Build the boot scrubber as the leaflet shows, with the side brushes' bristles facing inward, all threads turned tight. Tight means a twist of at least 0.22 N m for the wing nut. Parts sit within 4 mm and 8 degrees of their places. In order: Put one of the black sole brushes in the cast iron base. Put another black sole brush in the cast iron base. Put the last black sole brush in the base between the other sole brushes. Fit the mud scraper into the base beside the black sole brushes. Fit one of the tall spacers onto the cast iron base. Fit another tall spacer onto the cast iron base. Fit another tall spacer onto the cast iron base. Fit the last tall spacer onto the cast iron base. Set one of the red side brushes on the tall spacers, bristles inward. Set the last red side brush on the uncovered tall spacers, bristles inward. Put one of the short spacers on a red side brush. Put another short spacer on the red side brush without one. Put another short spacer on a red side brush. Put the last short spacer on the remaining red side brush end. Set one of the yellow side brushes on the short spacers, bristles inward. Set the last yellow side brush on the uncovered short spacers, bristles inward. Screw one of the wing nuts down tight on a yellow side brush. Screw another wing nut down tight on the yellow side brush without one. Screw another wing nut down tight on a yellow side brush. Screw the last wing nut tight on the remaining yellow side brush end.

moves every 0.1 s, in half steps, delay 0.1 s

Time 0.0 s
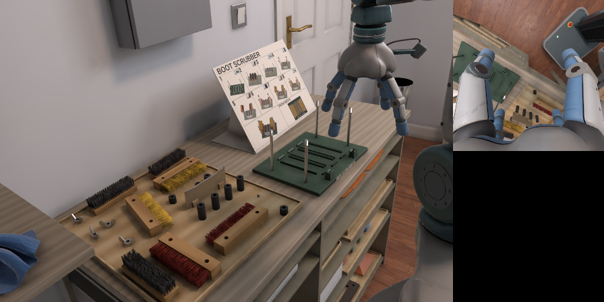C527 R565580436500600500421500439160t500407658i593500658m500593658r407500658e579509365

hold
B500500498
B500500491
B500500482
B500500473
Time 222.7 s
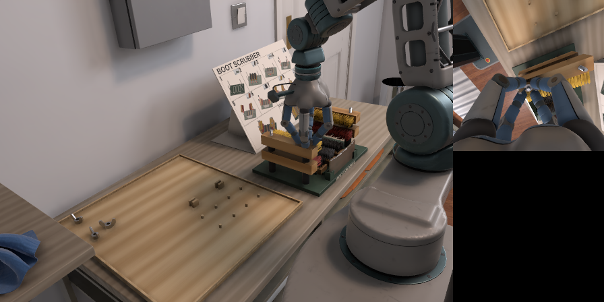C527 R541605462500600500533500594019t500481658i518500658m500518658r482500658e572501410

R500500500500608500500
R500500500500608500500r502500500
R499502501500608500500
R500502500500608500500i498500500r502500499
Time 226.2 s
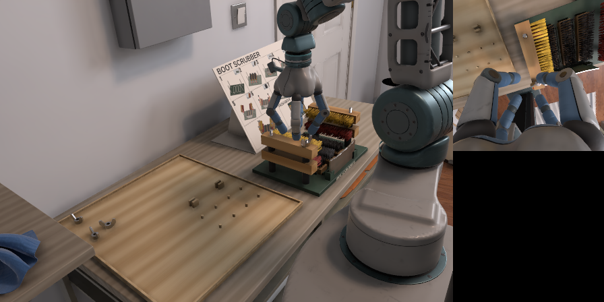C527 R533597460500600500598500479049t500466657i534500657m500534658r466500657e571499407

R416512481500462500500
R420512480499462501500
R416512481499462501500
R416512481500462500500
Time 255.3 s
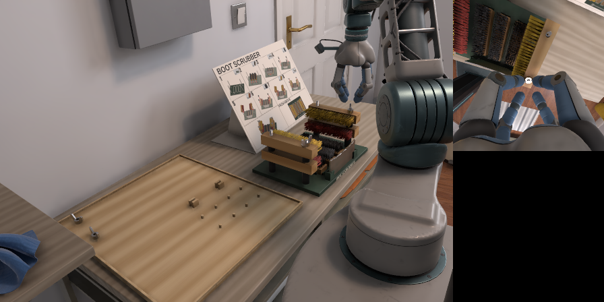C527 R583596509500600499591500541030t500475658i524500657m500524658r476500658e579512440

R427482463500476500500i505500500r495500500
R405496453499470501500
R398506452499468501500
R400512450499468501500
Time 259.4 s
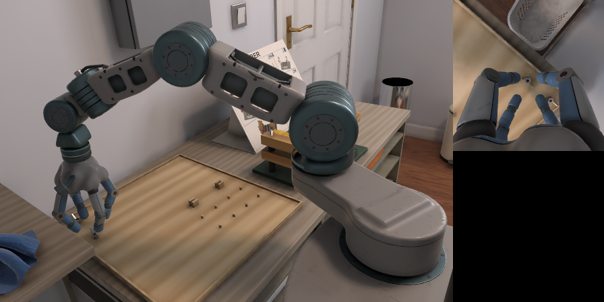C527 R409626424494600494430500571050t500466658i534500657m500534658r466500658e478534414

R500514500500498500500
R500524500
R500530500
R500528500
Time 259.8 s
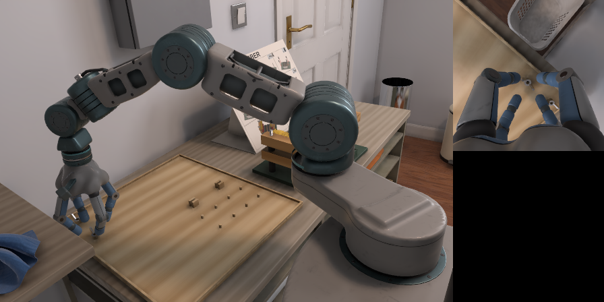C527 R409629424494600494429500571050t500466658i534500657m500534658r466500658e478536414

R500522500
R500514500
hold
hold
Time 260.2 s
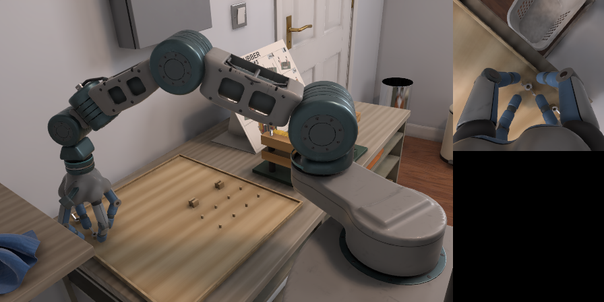C527 R409634424494600494429500571050t500466658i534500657m500534658r466500658e476538414

hold
Rt500506500i495500500m500494500r505500500
hold
Rt500506500i495500500m500494500r505500500
Rt500504500i495500500m500496500r505500500
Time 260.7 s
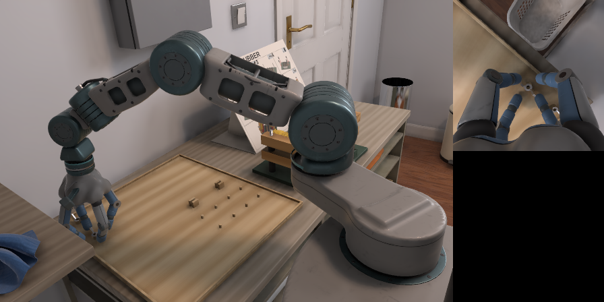C527 R409634424494600494429500571045t500468658i533500657m500532658r467500658e476538414

Rt500504498i495500498m500495498r505500498
Rt500504498i495500498m500493497r506500498
R500490500t500505498i495500498m500491497r506500498
R500472500
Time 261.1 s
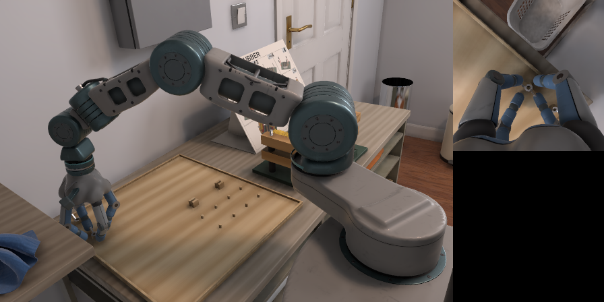C527 R409634424494600494429500571037t500473657i526500656m500528658r474500656e476538414

R510450505500496500500
R525430513500492500500
R550428526500488500500e554456516
R573444537501480499500
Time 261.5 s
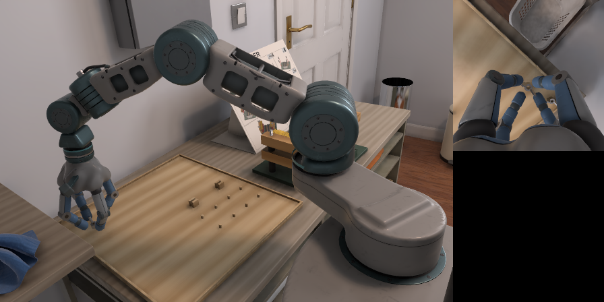C527 R411625425494600494428500569036t500473657i523500655m500527658r478500655e480532415

R588462545501476499500
R594474548499474499500
R598478550499472499500
R598480550500472497500
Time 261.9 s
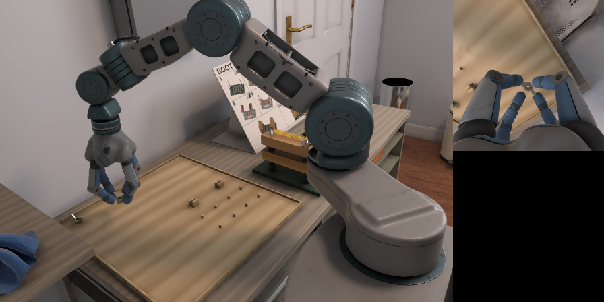C527 R428616434495600494417499556036t500473657i523500655m500527658r478500655e496523420

R596478548500474497500
R596480548500474497500
R596480551499472499500
R595478549499472499500
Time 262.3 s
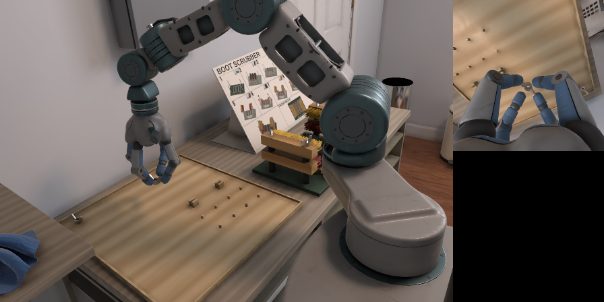C527 R449611444497600494408499539036t500473657i523500655m500527658r478500655e512516424

R595478549501474499500e572484511
R596480548501474499500e572486508
R598478550499474499500e567486510
R596480548499474499500e563488508
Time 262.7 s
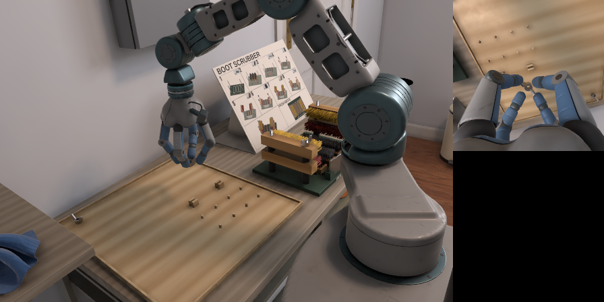C527 R466607453498600493402499522036t500473657i523500655m500527658r478500655e527512426

R595480549499474499500
R596480548499474499500
R595478549500474500500
R595478549501472499500
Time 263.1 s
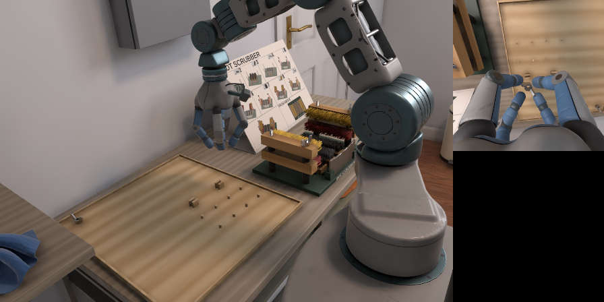C527 R490602465500600492400500500036t500473657i523500655m500527658r478500655e541509428

R596478548500474497500
R594480548499474499500
R585482545499476499500
R574484538499480499500
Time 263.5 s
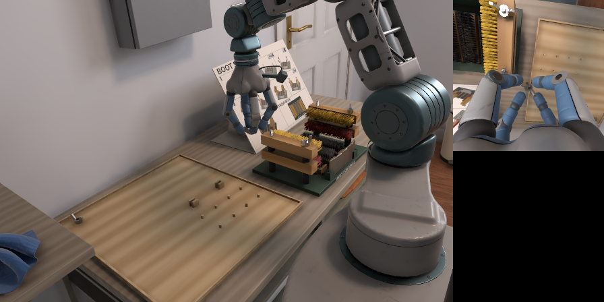C527 R507598474501600492401500483036t500473657i523500655m500527658r478500655e552508428

R551496527500486500500
R523514511
R504518502501498499500
R499510499
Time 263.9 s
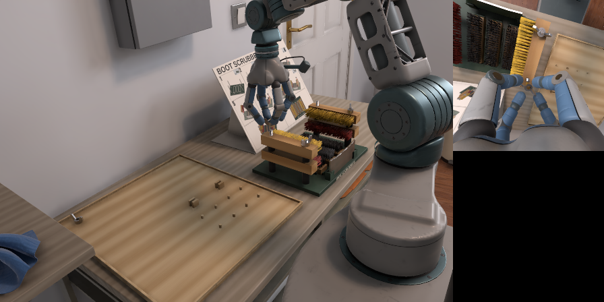C527 R521597481502600492405499470036t500473657i523500655m500527658r478500655e556508430

hold
hold
hold
R499506499501500501500
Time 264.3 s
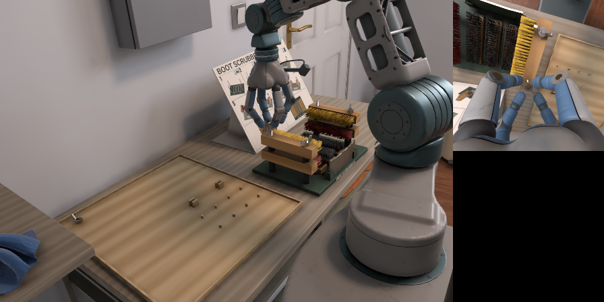C527 R521599481503600492405500470036t500473657i523500655m500527658r478500655e556508430

R499512499503500503500
R501516499
R501514499
R500510500
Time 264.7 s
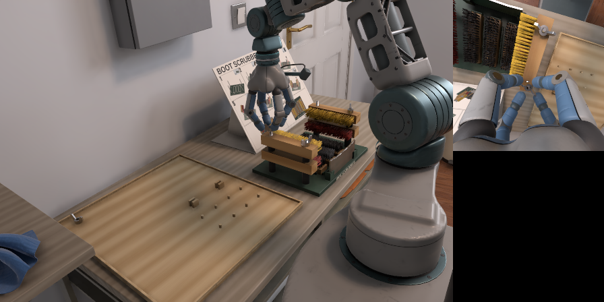C527 R521601481501600493405499470036t500473657i523500655m500527658r478500655e556508429

hold
hold
hold
R500504500499500501500
R503508500
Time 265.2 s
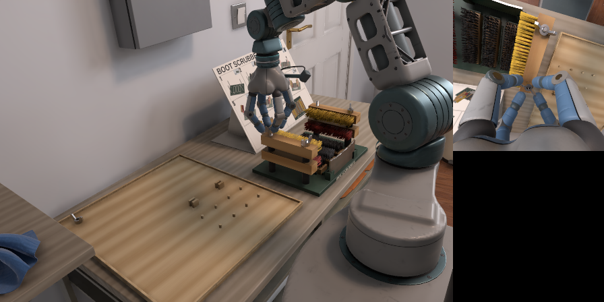C527 R521602481501600493405499470036t500473657i523500655m500527658r478500655e556509430

R503506500499500501500
hold
R500500500
hold
Rt500504499m500492497r499500500
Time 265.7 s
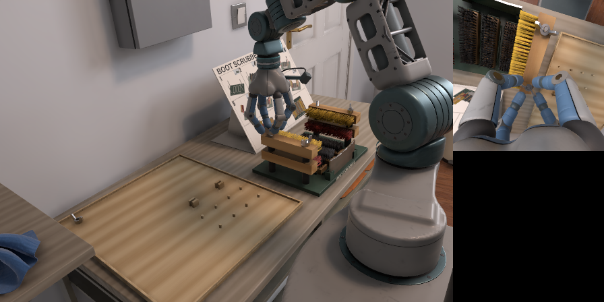C527 R521603481500600492405498470036t500473657i523500655m500528658r478500655e556509431

R500500500500504500500t500502499m500496498
R500500500500508500500t500500499m500501500r501500500
R502500493503508500500t500498500i502500500m500502500r498500500
R505500482507506499500t500496500i505500500m500504500r496500500
R506500471510502499500t500489501i512500501m500510500r487500501
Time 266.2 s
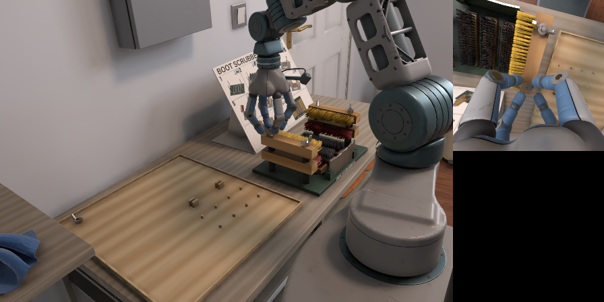C527 R521603481500600493403498474038t500472657i523500655m500529658r478500655e557509430

R505500469511500501500t500485500i517500501m500514499r482500501
R517502471508500500500i515500502r483500502
R537500470i510500501r486500501
R543500464t500499500i505500501m500502500r490500501
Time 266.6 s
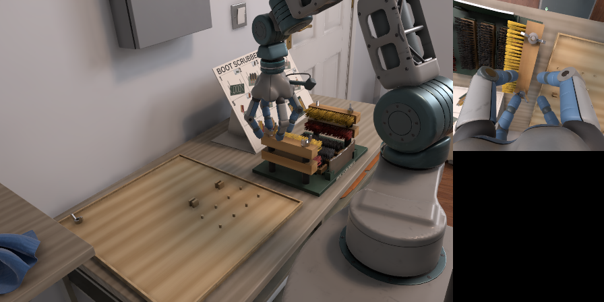C527 R522603476500600500403500475061t500460658i536500656m500539658r465500656e560505422

R531500459r494500500
R504500462r500500499
R476500473i501500500r504500499
R455500492r507500499e481508509
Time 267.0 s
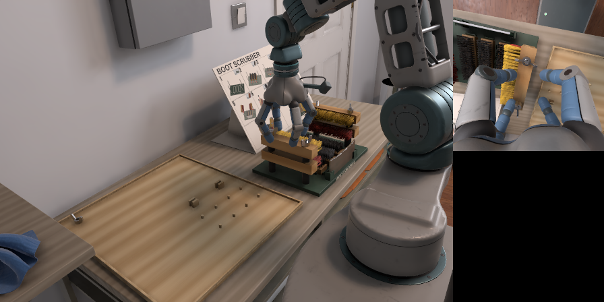C527 R529603468500600501403500475068t500457657i542500657m500543657r447500658e566503416

R443500511r508500500
R445502528r505500500
R458504540r501500501
R486502542r496500502
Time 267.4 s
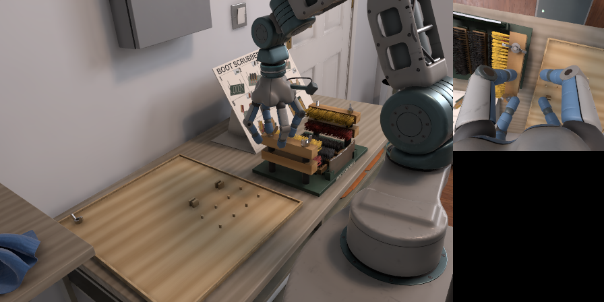C527 R521603469501600500403501476067t500457657i543500657m500543657r461500656e561504419

R522500531r494500502
R533500516
R522500507r495500501
Rr496500501
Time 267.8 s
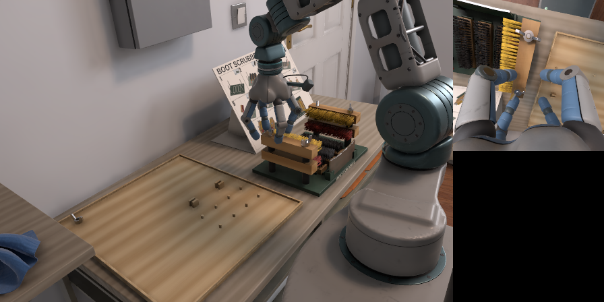C527 R522604475500600500403500474067t500457657i543500657m500543657r458500657e560506423

hold
hold
R522500489
R543502476
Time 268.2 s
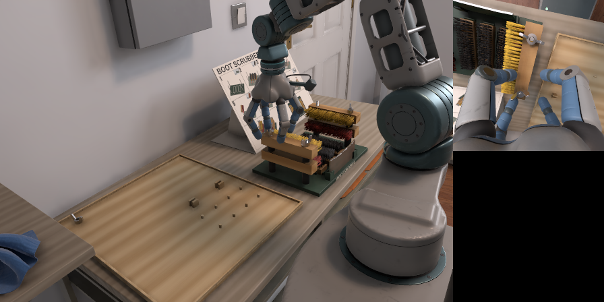C527 R522604475500600500403500474067t500457657i543500657m500543657r455500658e560506423

R543500464r501500499
R525500459r504500499
R495500464r506500499
R473500476r508500499
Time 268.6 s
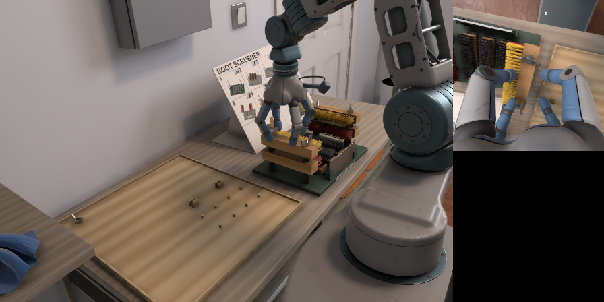C527 R530604469500600501403500475067t500457657i543500657m500543657r450500658e566503417

R453502496r508500498
R445500514r508500498
R450500528
R464500538
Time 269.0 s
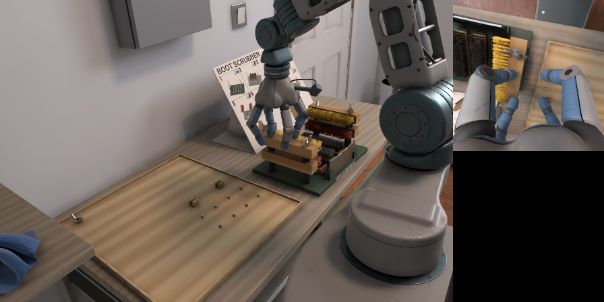C527 R523604467500600500403500476067t500457657i543500657m500543657r460500656e562504418

R491502538r496500501
R519502531r494500502
R542500511r492500502
R553500493r492500502
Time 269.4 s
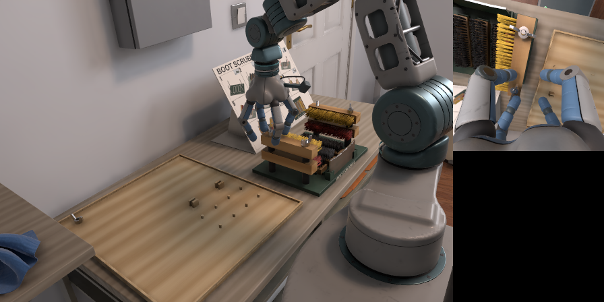C527 R520604474500600500403500475067t500457657i543500657m500543657r463500656e558506423

R551502476r493500502
R540502464
R515500460
R488500465r505500499
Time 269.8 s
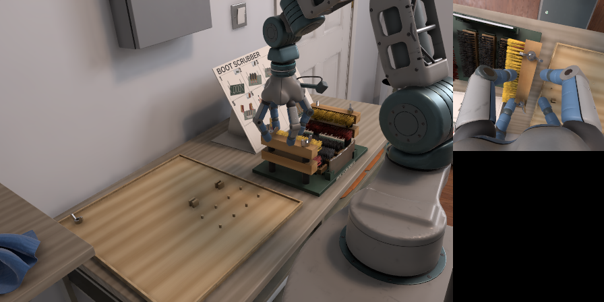C527 R529604470500600501403500475067t500457657i543500657m500543657r450500659e565503418

R466500482r507500499
R450500501r508500498e476510516
R446500521r507500499
R451502533
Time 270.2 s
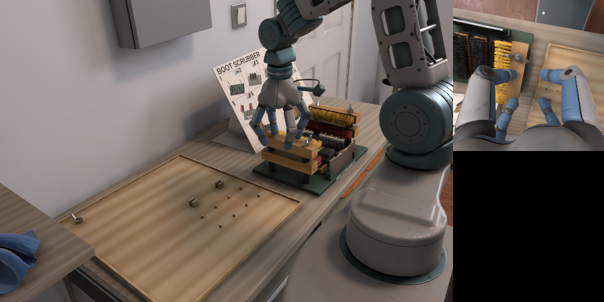C527 R524604467500600500403501476067t500457657i543500657m500543657r457500657e563503417

R471502539
R496502538r494500501
R531500523r493500501
R548500506r492500501
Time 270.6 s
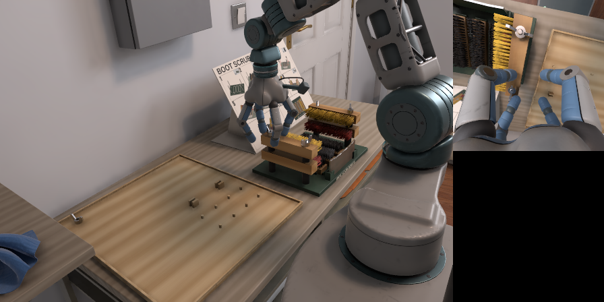C527 R518604473500600500403500475067t500457657i543500657m500543657r463500656e558506423

R552500486r493500501
R548500470
R532502461
R507500459r504500500
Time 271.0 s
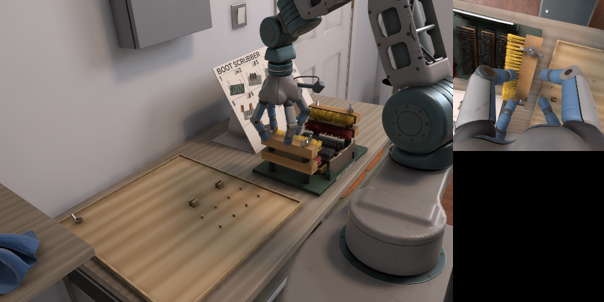C527 R528604472500600501403500474067t500457657i543500657m500543657r450500658e564504419

R478500472r506500500
R458500489r507500499
R449500508r508500499
R448500525r506500499
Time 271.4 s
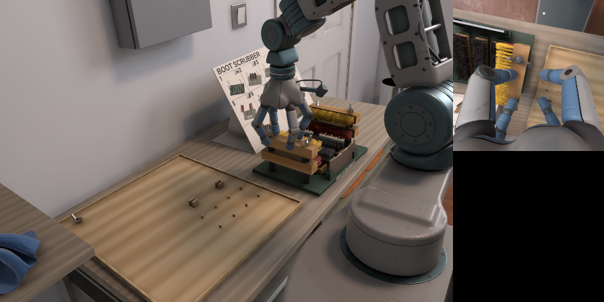C527 R526605466500600501403500476067t500457657i543500657m500543657r453500658e564503417

R460502536
R476502540r497500501
R511502533r494500502
R533500522r493500502
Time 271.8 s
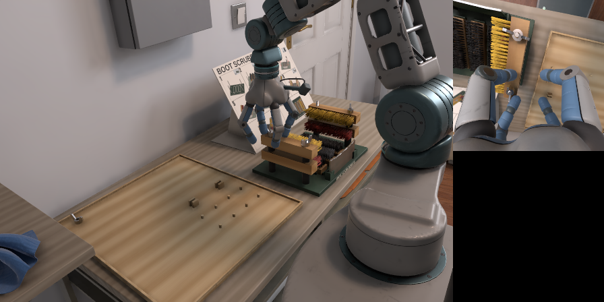C527 R518605471500600500403500475067t500457657i543500657m500543657r464500656e558505422

R528500510r492500501
Rr493500501
hold
hold
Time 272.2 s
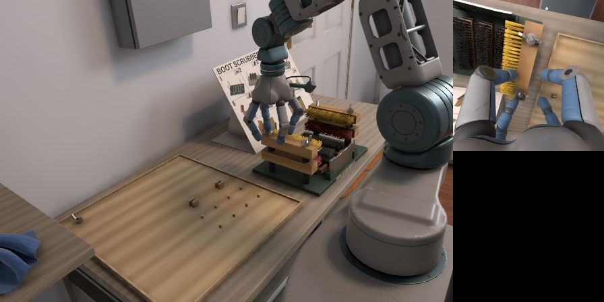C527 R522605475500600500403500474067t500457657i543500657m500543657r457500658e560506423

hold
R498500507500490500500t500512500i488500500m500488500r512500500
R498500515500478500500r513500499
R496500520500474500500t500512500i488500500m500488500r514500499
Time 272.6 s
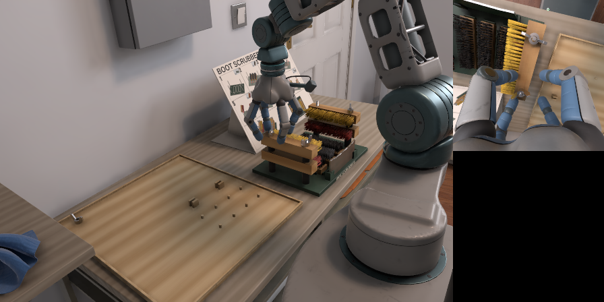C527 R522605475500600500404500472063t500459658i542500657m500542658r456500658e560506423

R495500518500474500500t500512500i488500500m500488500r514500499
R495500518500474500500t500512500i488500500m500488500r512500500
R495500518500476500500t500511500i488500500m500488500r512500500
Rt500506500i495500500m500494500r507500500
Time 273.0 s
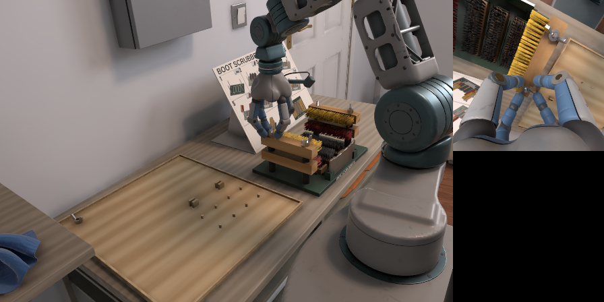C527 R521605480500600500412500452027t500478658i524500658m500524658r475500657e558507426

R500500503500506500500t500503500i495500500m500495500r505500500
R500500500500544500500t500502499i497500499m500497499r503500499e501502499
R500500500500582500500t500506497i491500496m500491496r508500496
R500500500500600500500t500501500i499500500m500499500r502500500
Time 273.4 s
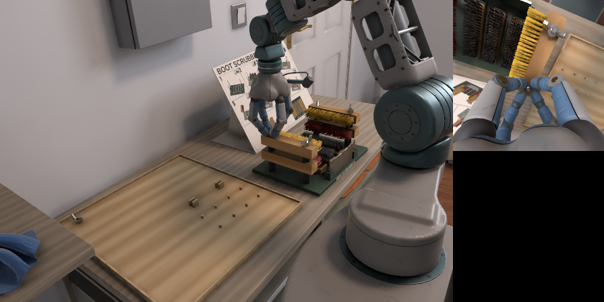C527 R521605481500600500405500468016t500483657i518500657m500518657r481500657e558508427

R500500500500602500500t500499501
R500500500499602499500t500498501m500502501r499500501e499500501
R500500500499602499500t500502499i495500498m500496498r504500498
R500500500500602500500t500499500i499500500m500501500r501500500
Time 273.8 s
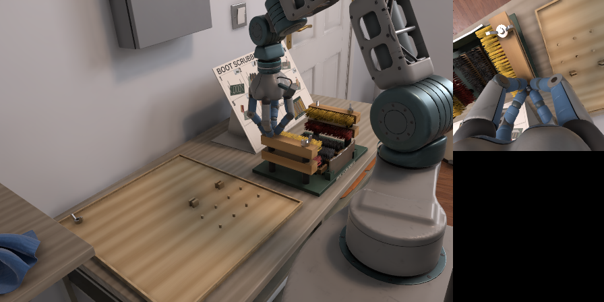C527 R521605481500600500409500541014t500483657i518500657m500517657r482500657e557507427

R500500500500602500500r501500500
R500500500500602500500
R500500500500602500500m500501501
R500500500500602500500r502500500e499500501
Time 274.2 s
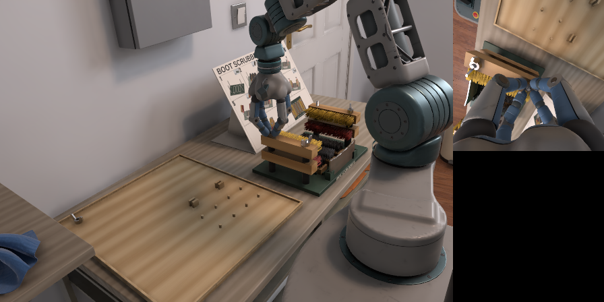C527 R521605481500600500461500592016t500483657i518500658m500517657r482500658e556507427

R500500500499602499500
R500500500499602499500
R500502500501602499500
R500500500501604499500
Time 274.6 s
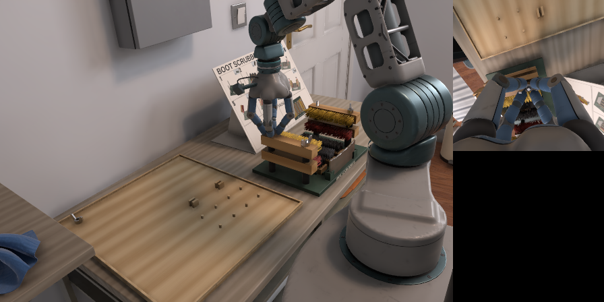C527 R521605481501600499534501594016t500483657i518500658m500517658r482500658e555506428

R500500500500604500500e500500500
R500502500500602500500
R500500500500602500500r503500499
R500502500500604500500i497500499
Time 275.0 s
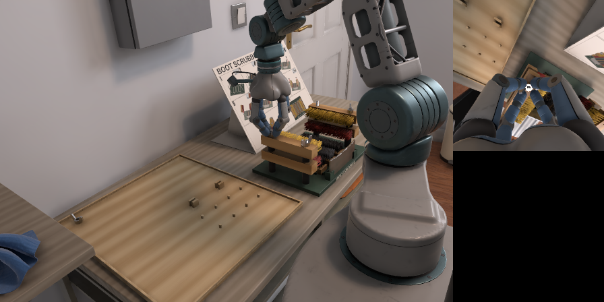C527 R521605481500600499589500546016t500483657i519500658m500517658r482500658e555506427

R501502501500604500500r503500498
R501500501501604499500r504500498
R500502500500598497500i496500498e499500501
R500502500500564500500r505500498
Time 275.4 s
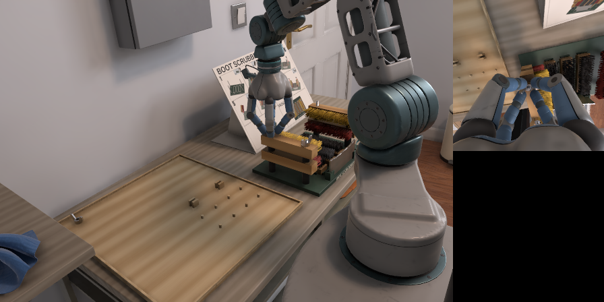C527 R521605481500600499597500475016t500483657i519500658m500517658r481500658e553504427

R501500501500528500500i495500498r506500497
hold
Ri494500498
Rr507500497
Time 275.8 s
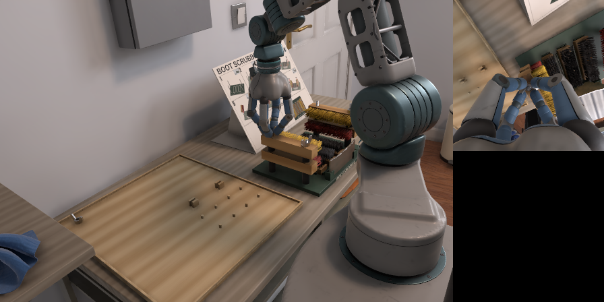C527 R521605481500600499591500458016t500483657i519500658m500517658r480500658e553505427

Ri493500497
R501500499500504500500t500495500i499500497m500505500r503500497
R501502499500492500500r502500497
R500498500500482500500i500500497r502500497
R500484500500488500500r501500498
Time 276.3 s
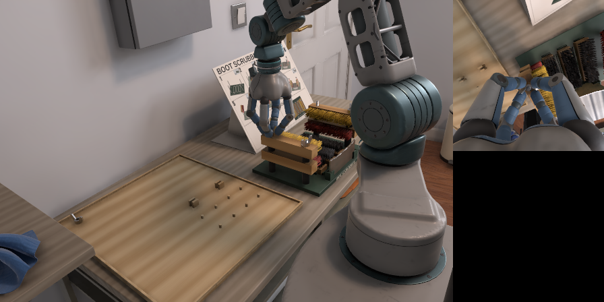C527 R521605481500600499592500460020t500480657i520500657m500519658r480500658e553505427

R500470500i500500499
R500468500500500500500r501500499
R499474499i501500501r499500500
Ri502500502r497500502
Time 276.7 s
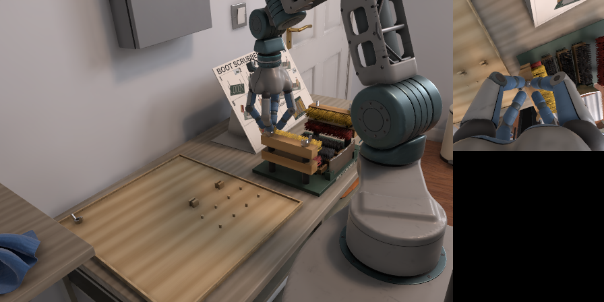C527 R521600481500600500595500467026t500478657i520500655m500522658r481500655e554504425

R500496500
hold
hold
hold
R488490495500496500500t500488500i512500500m500512500r488500500
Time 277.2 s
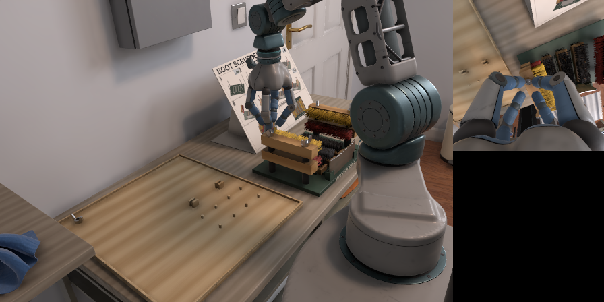C527 R521599481500600499595500467026t500478657i522500657m500522658r478500657e555503425

R472482490500490503500
R445490477500480503500
R418506465500470503500r495500500
R402516459498464504500
